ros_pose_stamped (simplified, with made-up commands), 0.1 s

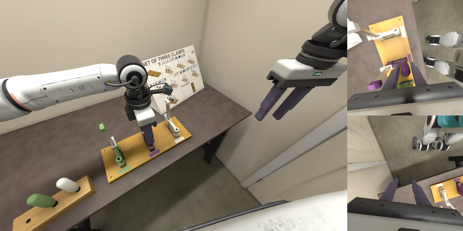R 339 -370 1068, 0 0 -100, 15 99 0, 50. L 429 16 952, 0 0 -100, -97 -23 0, 39. Base. Camera 149 -18 1340, 68 -15 -72, -22 -97 0
right_pose: {position: {x: 0.3388, y: -0.3702, z: 1.0680}, orientation: {x: 0.074, y: 0.997, z: 0.002, w: 0.002}}
right_gripper: {position: 0.0497}
left_pose: {position: {x: 0.4288, y: 0.0164, z: 0.9521}, orientation: {x: 0.783, y: -0.622, z: 0.001, w: 0.001}}
left_gripper: {position: 0.0391}
base: {forward: 0.0000, left: 0.0000, turn_left: 0.000}

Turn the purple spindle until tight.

right_pose: {position: {x: 0.3389, y: -0.3702, z: 1.0680}, orientation: {x: 0.074, y: 0.997, z: 0.002, w: 0.002}}
left_pose: {position: {x: 0.4287, y: 0.0164, z: 0.9521}, orientation: {x: 0.908, y: -0.418, z: 0.000, w: 0.001}}
base: {forward: 0.0001, left: 0.0000, turn_left: 0.000}
